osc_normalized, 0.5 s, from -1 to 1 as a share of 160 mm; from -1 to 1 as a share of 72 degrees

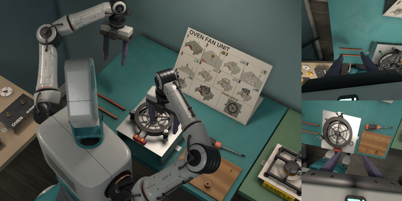R 335 -97 1093, 0 0 -100, 25 -97 0, 89. L 437 309 1057, -24 -11 -97, 42 -91 0, 70. Base. Camera -348 -733 2419, 43 45 -79, 73 -69 1

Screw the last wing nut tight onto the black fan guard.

[-0.046, -0.022, 0.046, 0.003, -0.003, 0.000, -0.40, 0.000, 0.000, 0.000, 0.000, 0.000, 0.000, -0.09, 0.000, 0.000, 0.000]
